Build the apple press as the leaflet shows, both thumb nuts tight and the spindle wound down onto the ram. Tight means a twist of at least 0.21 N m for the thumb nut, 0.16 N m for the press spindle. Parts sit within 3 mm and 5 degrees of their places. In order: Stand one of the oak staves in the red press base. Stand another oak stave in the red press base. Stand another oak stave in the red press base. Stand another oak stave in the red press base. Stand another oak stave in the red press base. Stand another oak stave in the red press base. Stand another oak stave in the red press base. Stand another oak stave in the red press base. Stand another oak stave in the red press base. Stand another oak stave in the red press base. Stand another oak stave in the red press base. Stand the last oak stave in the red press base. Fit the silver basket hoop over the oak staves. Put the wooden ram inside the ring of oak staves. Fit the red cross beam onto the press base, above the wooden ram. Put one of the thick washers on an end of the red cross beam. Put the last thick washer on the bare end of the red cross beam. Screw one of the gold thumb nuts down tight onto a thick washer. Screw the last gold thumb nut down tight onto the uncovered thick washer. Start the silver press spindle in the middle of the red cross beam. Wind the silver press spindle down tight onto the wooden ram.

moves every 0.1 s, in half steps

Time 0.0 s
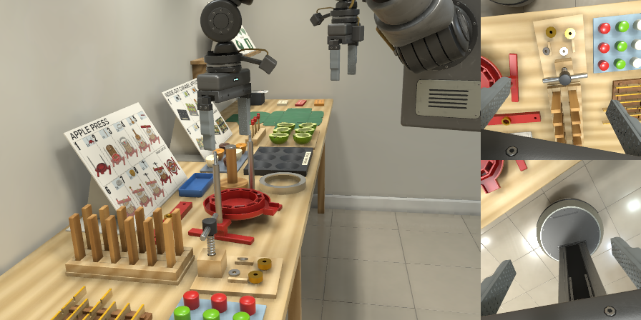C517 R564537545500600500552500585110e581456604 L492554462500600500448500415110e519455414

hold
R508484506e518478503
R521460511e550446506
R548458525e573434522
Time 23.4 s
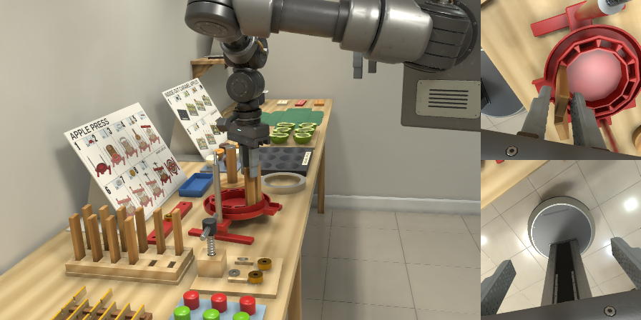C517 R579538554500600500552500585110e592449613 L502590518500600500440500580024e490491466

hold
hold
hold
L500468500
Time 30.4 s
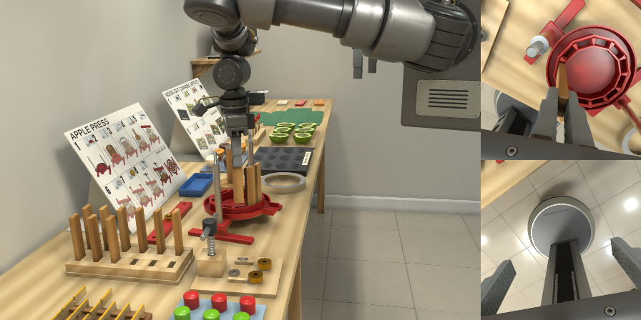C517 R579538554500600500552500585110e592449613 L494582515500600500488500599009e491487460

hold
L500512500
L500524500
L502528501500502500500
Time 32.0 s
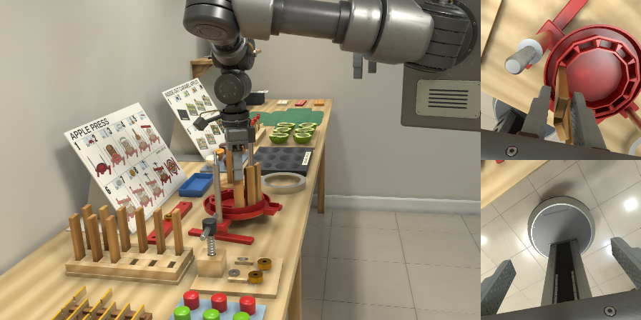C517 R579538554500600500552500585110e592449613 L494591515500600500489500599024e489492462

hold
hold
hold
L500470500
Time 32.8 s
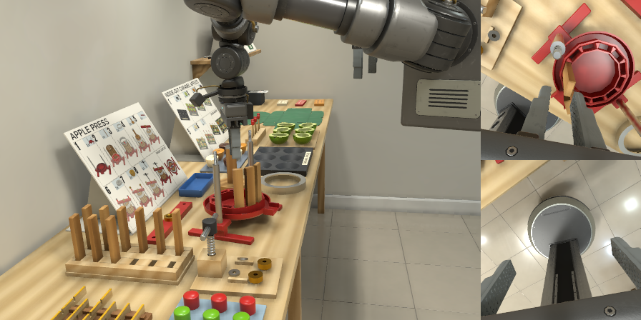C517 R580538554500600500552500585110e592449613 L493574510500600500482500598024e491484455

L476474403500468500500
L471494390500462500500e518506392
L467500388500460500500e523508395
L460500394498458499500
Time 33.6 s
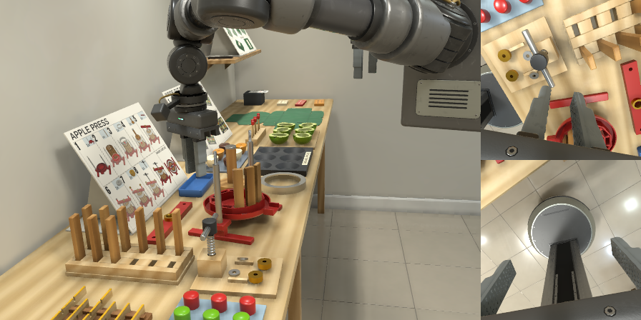C517 R579538554500600500552500585110e592449613 L472573470501600501428500570024e499488419

L394500463499452502500
L389500485497456501500e477498553
L388502502497458501500e471494579
L385508514499462502500
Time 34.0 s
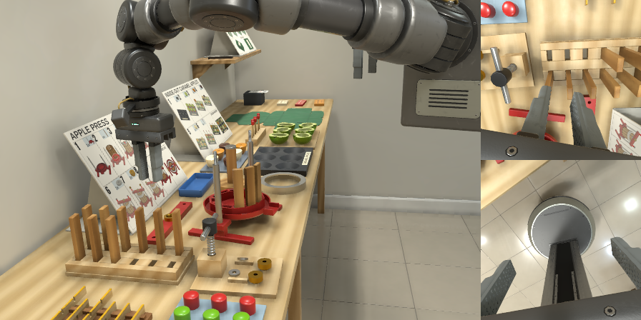C517 R579538554500600500552500585110e592449613 L449573467501600500410501544024e495488428

L386520517498464504500
L402542517499468502500
L417564517499472502500
L445572511499482502500
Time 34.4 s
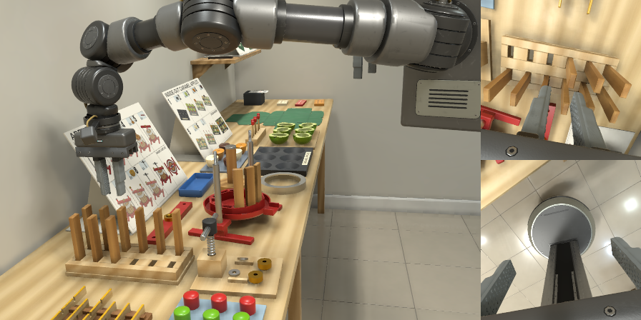C517 R579538554500600500552500585110e592449613 L430583469501600500403501523024e489497451

L470568509
L490544504
L498518504499500502500
hold
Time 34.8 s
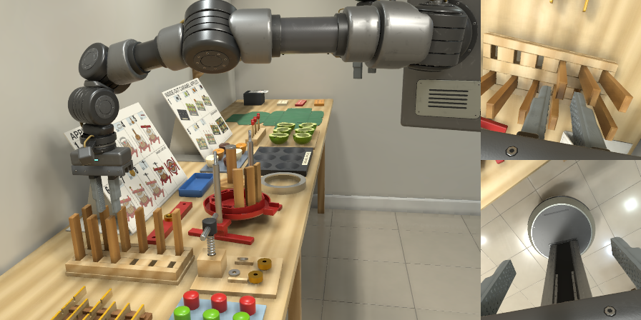C517 R579538554500600500552500585110e592449613 L428590470500600500402501522024e488505458

hold
hold
hold
L500518500
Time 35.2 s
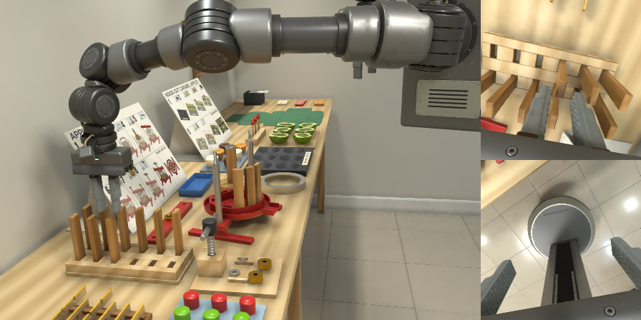C517 R579538554500600500552500585110e592449613 L428590470500600500402500522024e488505458

L501536498
L500544500
L497540501
L500524500
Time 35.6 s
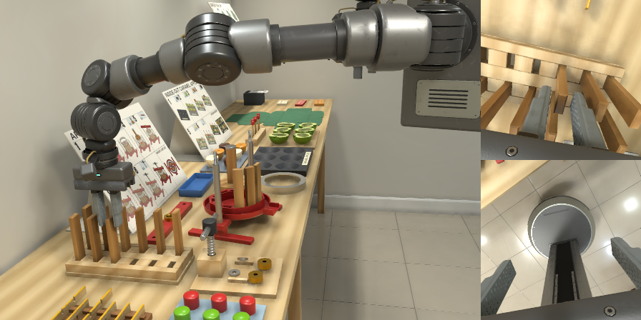C517 R579538554500600500552500585110e592449613 L428599470501600500402501522024e488511460

L500508500
hold
L500498500500500500476
L500500500
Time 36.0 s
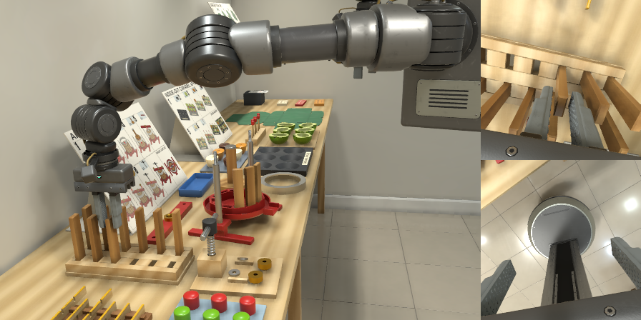C517 R579538554500600500552500585110e592449613 L428599470500600500402500522020e488512460

hold
hold
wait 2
L500470500
L500436500
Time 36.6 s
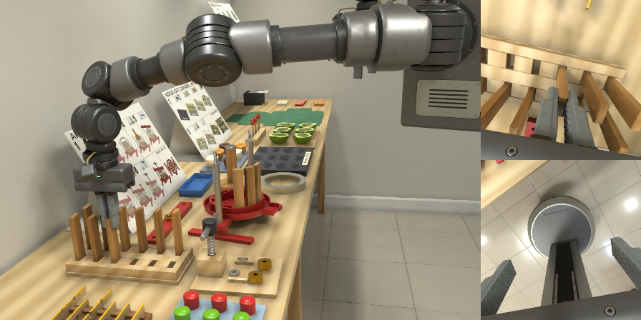C517 R579538554500600500552500585110e592449613 L428597470500600500402500522009e488511460

L500404500
L503392503500502500500
L510386513500508500500
L515392526500518500500
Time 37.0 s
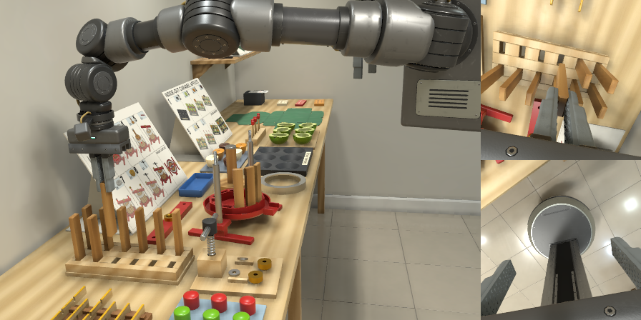C517 R579538554500600500552500585110e592449613 L428576471500600500403500524009e489497458

L524402545500532500500e515420506
L534414562498544499500
L543426577498552499500
L544438584500558500500
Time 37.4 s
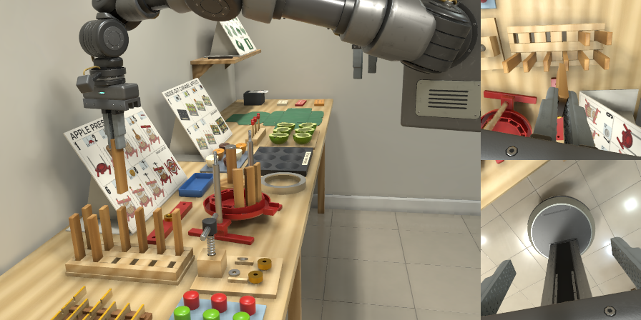C517 R579538554500600500552500585110e592449613 L433559481499600500411500546009e492482460

L547446589501562498500
L549452588501564498500
L557462590501568498500
L567478583500570500500
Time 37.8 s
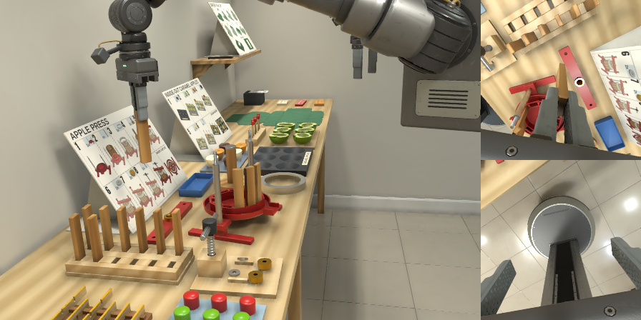C517 R579538554500600500552500585110e592449613 L445548501500600500446500584009e496472466

L578502572500570500500
L584526558501568498500
L586554539501562498500
L584570523503556499500e491514470
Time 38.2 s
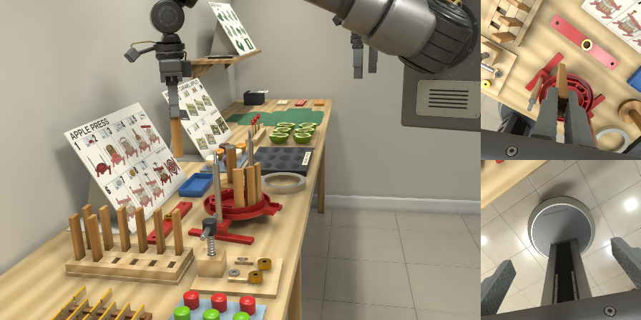C517 R580538554500600500552500585110e592449613 L462552514499600499491501600009e497470464

L580578510503548499500
L580582506501544498500
L580586506501544498500
L574586505501540498500
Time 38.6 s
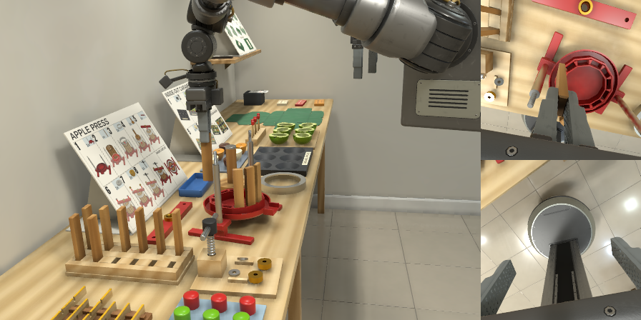C517 R579538554500600500552500585110e592449613 L478569516500600500525500597009e494476461

L555578504501530498500
L532564503500518500500
L513538499
L504512500
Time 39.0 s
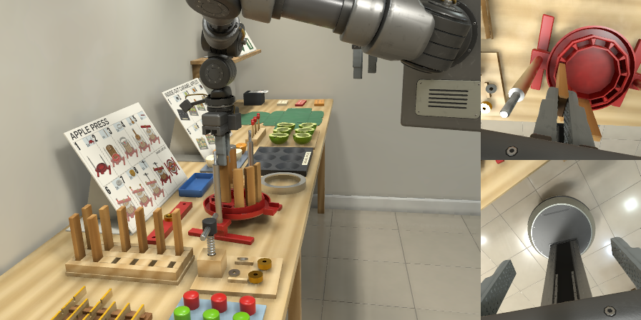C517 R579538554500600500552500585110e592449613 L486582516500600500539500592009e492483463

hold
hold
hold
L500510500e500500504
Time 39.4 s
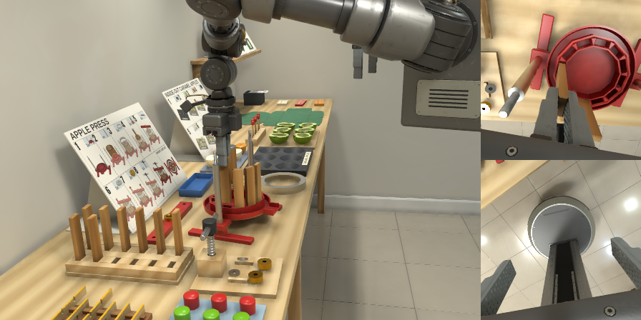C517 R579538554500600500552500585110e592449613 L487582516500600500539500592009e492483462

L500522500
L500526500
L502526501
L500526500
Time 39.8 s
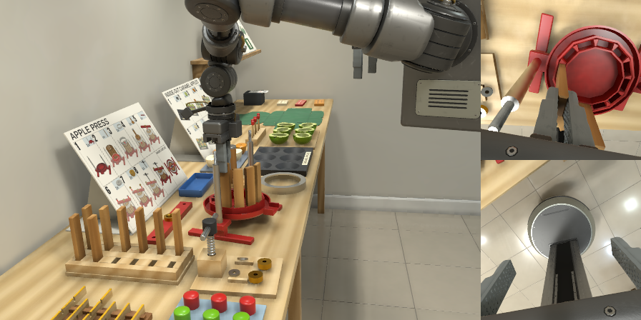C517 R579538554500600500552500585110e592449613 L487587516500600500539500592009e491486464

L500524500500502500500e494524499
L500514500
hold
hold
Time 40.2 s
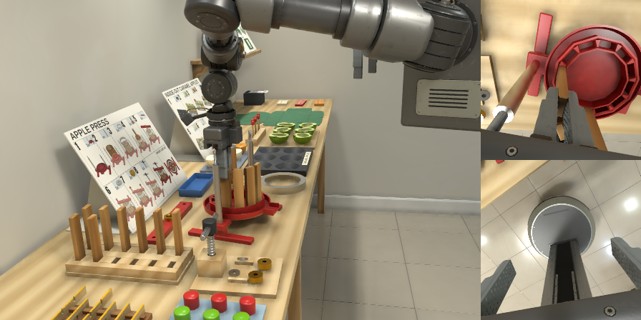C517 R580538554500600500552500585110e592449613 L487590516500600500540500592009e490489464

L500502500500500500515
hold
hold
hold
